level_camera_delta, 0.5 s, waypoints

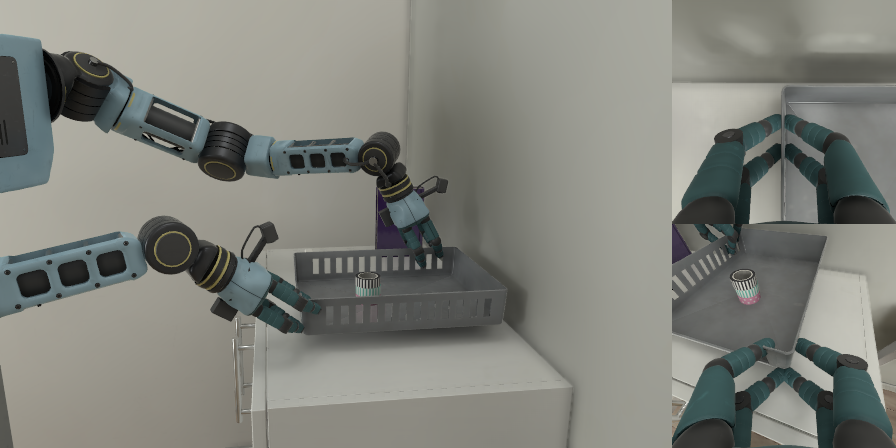R -51 313 733, 74 58 35, 43 0 -90, 18, tips 19 -17 130, 19 18 130, -19 5 130, -19 -5 130. L 177 302 989, 45 89 6, 12 1 -99, 0, tips 19 5 130, 19 -7 130, -19 -6 130, -19 6 130. Camera 376, 0 24 97, 100 0 0

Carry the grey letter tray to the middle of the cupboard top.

R487489572500499499485t499520491i500470484m500472481r500528481 L488489572500500500501t500482489i500530481m500529481r500470480
